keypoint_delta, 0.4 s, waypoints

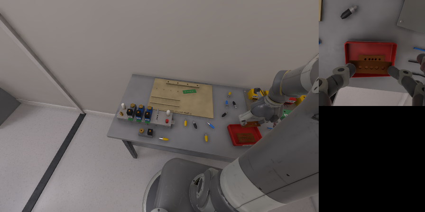R 468 603 315, 12 99 0, 99 -12 3, 63, tips 0 -44 176, 30 95 176, 0 42 178, -30 98 176. Camera 731, 0 83 56, 100 0 0

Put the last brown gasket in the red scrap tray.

R513556502514498500485501499t500510499i500500500m500485497r500500500
